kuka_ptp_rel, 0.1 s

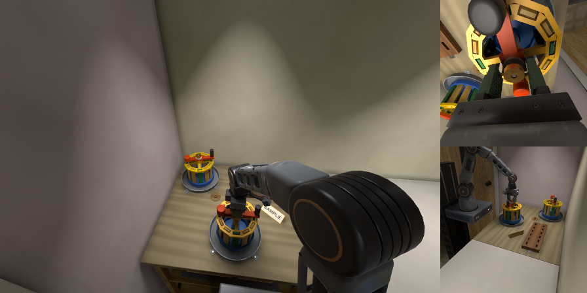R joints -25 12 121 0 48 -63, 398 154 200, 0 0 -100, -100 4 0, 44. Torso joints 545. Base. Camera 27 177 769, 80 10 -59, 12 -99 0

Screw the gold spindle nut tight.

PTP_REL {A1 -0.04, A2 0.03, A3 -0.01, A4 -0.04, A5 -0.01, A6 0.05}
GRIP(4.1)
